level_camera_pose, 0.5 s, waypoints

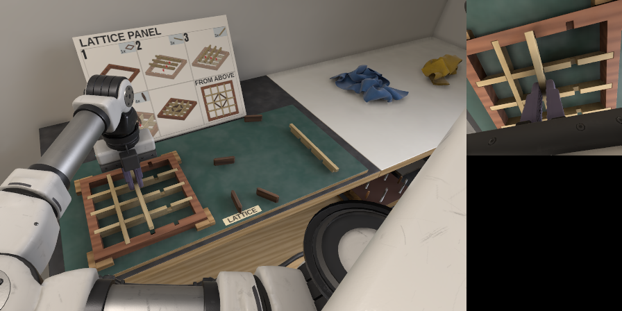R -211 512 476, 0 100 0, 89 0 45, 8. Camera 567, 1 67 74, 100 -2 0
R447628369500600500589500545008

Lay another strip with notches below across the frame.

R447630369500600500589500545000
